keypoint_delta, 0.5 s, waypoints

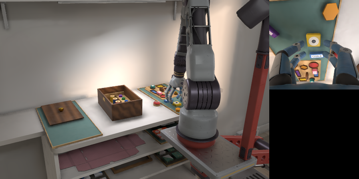R 237 561 1336, -6 99 13, -89 0 -46, 50, tips 19 -33 147, 18 33 147, -18 33 146, -18 -33 146. Base. Camera 601, 0 35 94, 100 0 0

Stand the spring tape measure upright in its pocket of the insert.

R500513500503500502496500497t500500500i500500500m500500500r500500500
